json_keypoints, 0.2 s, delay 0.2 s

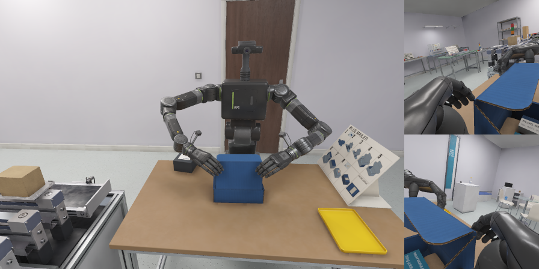R 565 -100 177, -5 65 -76, 72 55 42, 59, tips 14 9 124, 21 84 125, 4 83 125, -12 84 122, -28 86 109. L 548 106 179, 6 -65 -76, -80 43 -43, 60, tips 15 -8 124, 21 -83 125, 4 -83 125, -13 -84 122, -27 -85 109. Base. Camera 1474 30 727, -91 -20 -37, -20 98 -3
{"right": {"points": [570.4, -177.4, 268.2, 536.3, -121.6, 160.1, 593.0, -78.1, 193.5], "thumb": [14.3, 9.4, 124.3], "index": [21.0, 83.5, 125.1], "middle": [4.0, 83.2, 125.2], "ring": [-12.5, 83.7, 121.6], "little": [-27.8, 85.5, 109.4]}, "left": {"points": [541.6, 184.2, 269.6, 516.5, 123.4, 161.5, 580.3, 89.1, 195.7], "thumb": [14.7, -8.0, 124.3], "index": [21.1, -82.8, 125.4], "middle": [3.8, -83.3, 125.0], "ring": [-12.6, -84.0, 122.0], "little": [-27.2, -85.5, 108.9]}, "base": [0.0, 0.0, 0.000]}

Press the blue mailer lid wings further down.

{"right": {"points": [567.6, -177.2, 263.9, 533.1, -110.2, 163.1, 595.8, -78.1, 191.6], "thumb": [16.9, 11.9, 124.4], "index": [21.0, 83.4, 125.1], "ring": [-12.5, 83.4, 121.5], "little": [-27.7, 85.6, 109.4]}, "left": {"points": [538.7, 182.5, 264.6, 514.7, 110.4, 163.9, 583.0, 88.4, 193.3], "thumb": [17.5, -11.0, 124.2], "index": [21.0, -83.0, 125.4], "middle": [3.8, -82.9, 125.1], "ring": [-12.6, -84.2, 122.0], "little": [-27.2, -85.7, 108.8]}, "base": [0.1, 0.1, 0.000]}
